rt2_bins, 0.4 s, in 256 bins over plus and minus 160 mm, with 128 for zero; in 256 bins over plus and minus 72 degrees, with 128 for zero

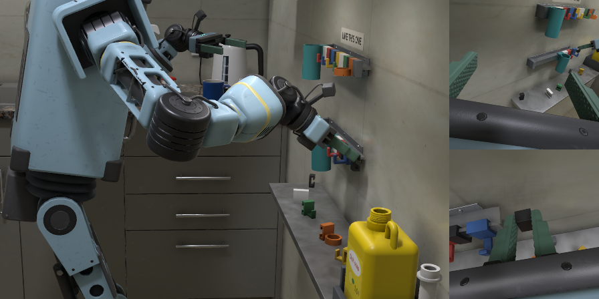R 511 -412 210, 79 -18 -58, -22 -97 0, 19. L 456 264 370, 59 -80 -7, -80 -59 -9, 110. Base. Camera -166 -1626 572, 30 92 -25, 95 -30 2

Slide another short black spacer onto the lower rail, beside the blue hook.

0 130 135 128 128 128 128 255 128 128 128 128 128 128 0 128 128 128
